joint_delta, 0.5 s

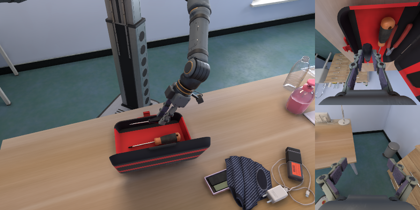R joints 5 25 101 54 -51 146, 614 -231 319, 75 43 -50, 51 -86 4, 106. L joints -15 51 66 93 -57 90, 373 483 89, 31 -39 -87, 78 62 0, 24. Torso joints 871. Camera 842 727 692, -61 -34 -71, -47 88 -2

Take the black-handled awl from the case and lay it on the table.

R500500500500500500500 L518462553413522622491
